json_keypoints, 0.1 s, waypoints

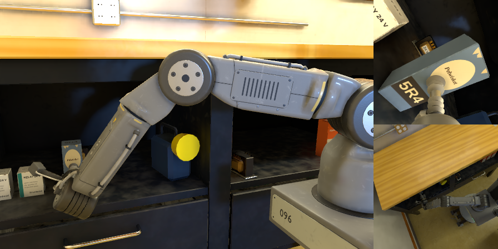R 567 -449 77, 1 -100 0, -26 0 97, 0. Base. Camera 563 392 369, -35 -91 -22, -93 36 0
{"arm": {"points": [565.5, -329.1, 76.8, 569.5, -449.0, 67.2, 564.3, -449.1, 86.5]}, "base": [0.0, 0.0, 0.000]}

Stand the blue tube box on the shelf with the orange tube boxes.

{"arm": {"points": [565.9, -328.1, 80.8, 569.9, -448.1, 71.2, 564.7, -448.2, 90.5]}}
